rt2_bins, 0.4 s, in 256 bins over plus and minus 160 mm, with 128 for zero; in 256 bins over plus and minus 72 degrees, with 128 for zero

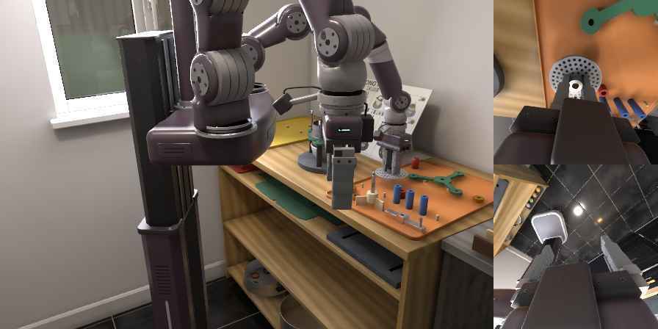R 275 -390 299, 0 0 -100, 0 -100 0, 94. L 506 265 64, 0 -1 -100, 57 -82 1, 25. Base. Camera 213 -991 572, -13 92 -36, 99 12 -5

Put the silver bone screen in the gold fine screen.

0 128 128 128 128 128 128 0 99 165 185 128 128 129 252 128 128 128
